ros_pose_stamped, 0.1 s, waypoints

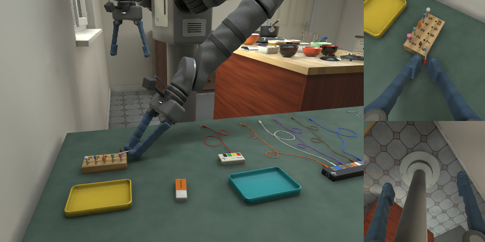R 290 178 211, 0 0 -100, 78 -62 0, 124. L 382 578 20, 70 11 -71, 16 -99 0, 14. Camera 486 1138 336, -36 -85 -39, -92 39 1
right_pose: {position: {x: 0.2903, y: 0.1779, z: 0.2105}, orientation: {x: -0.901, y: -0.433, z: 0.000, w: 0.001}}
right_gripper: {position: 0.1240}
left_pose: {position: {x: 0.3817, y: 0.5778, z: 0.0204}, orientation: {x: -0.922, y: -0.076, z: -0.380, w: 0.029}}
left_gripper: {position: 0.0138}

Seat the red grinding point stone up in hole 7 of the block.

left_pose: {position: {x: 0.3808, y: 0.5778, z: 0.0205}, orientation: {x: -0.922, y: -0.075, z: -0.380, w: 0.030}}
left_gripper: {position: 0.0068}
